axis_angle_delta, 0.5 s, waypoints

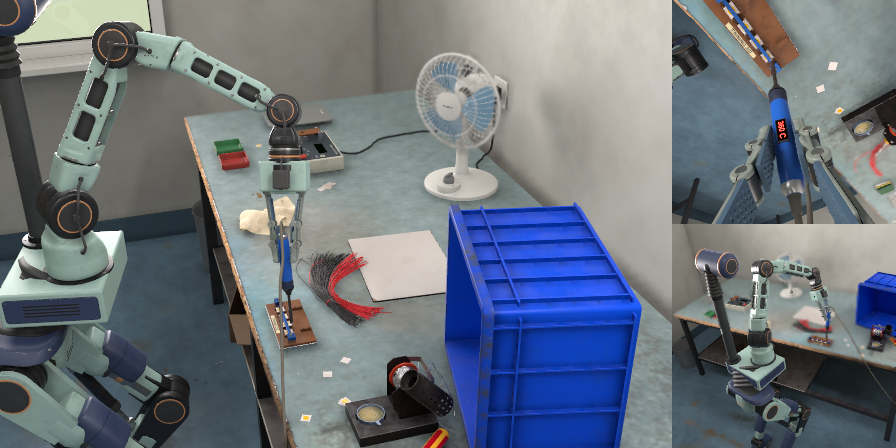R 484 -137 981, -5 -39 -92, 99 -15 1, 21. Base. Camera 529 -1643 1831, 3 88 -47, 100 -5 -3

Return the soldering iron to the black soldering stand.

position: 0.1 -0.1 -1.8; rotation: -0.99 0.08 0.10 0.1; gripper: 0.0
base: 0.0 0.0 0.0
